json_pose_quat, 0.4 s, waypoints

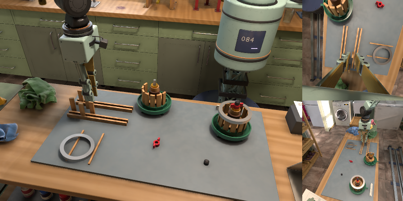R 665 -631 123, -1 2 -100, 100 -2 -2, 22. Camera 1368 -293 687, -77 -12 -62, -17 99 1
{"arm": {"position": [0.665, -0.631, 0.123], "rotation": [0.012, -0.715, -0.699, -0.001], "gripper": 0.022}}

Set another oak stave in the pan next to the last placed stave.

{"arm": {"position": [0.665, -0.631, 0.088], "rotation": [0.001, -0.726, -0.687, 0.000]}}
